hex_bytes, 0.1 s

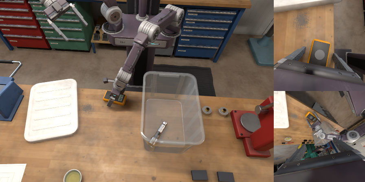R -283 566 735, 64 63 -44, 68 -19 70, 110. L -136 970 618, -33 94 9, 26 -1 97, 110. Camera 993, 2 82 57, 100 -2 0

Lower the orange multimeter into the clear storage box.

8008008008008008000007FD7FF809800800800006
